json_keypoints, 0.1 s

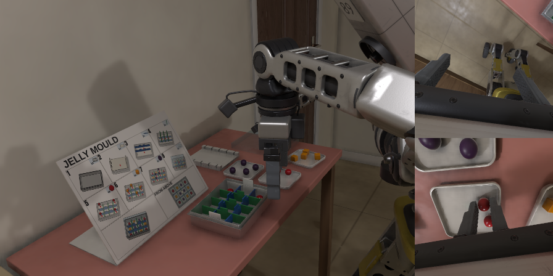R 364 -299 26, 0 0 -100, -18 -98 0, 21. L 288 282 315, 0 0 -100, 0 -100 0, 110. Base. Camera 211 890 647, 29 -88 -38, -96 -28 -8
{"right": {"points": [364.4, -299.0, 146.0, 367.8, -279.1, 26.0, 360.4, -319.5, 26.1]}, "left": {"points": [288.3, 281.8, 435.3, 288.2, 216.7, 315.4, 288.3, 346.7, 315.3]}, "base": [0.0, 0.0, 0.000]}

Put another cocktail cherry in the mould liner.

{"right": {"points": [364.4, -296.8, 169.0, 367.6, -277.8, 49.0, 360.6, -316.2, 49.1]}, "base": [0.2, 0.1, 0.000]}
